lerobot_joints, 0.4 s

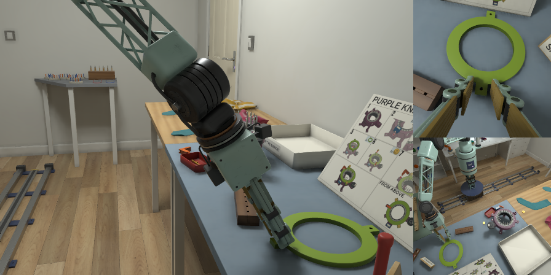R joints 37 71 58 38 31 -67, 1017 -615 798, 51 0 -86, 0 -100 0, 38. Torso joints 160. Camera 707 -1201 1177, 25 93 -28, 97 -25 2
{"j1.pos": 37.2, "j2.pos": 71.4, "j3.pos": 58.3, "j4.pos": 38.1, "j5.pos": 30.6, "j6.pos": -67.3, "grip.pos": 22, "t1.pos": 160.1}

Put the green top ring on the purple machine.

{"j1.pos": 37.1, "j2.pos": 71.8, "j3.pos": 58.5, "j4.pos": 38.5, "j5.pos": 29.7, "j6.pos": -67.5, "grip.pos": 22, "t1.pos": 160.2}
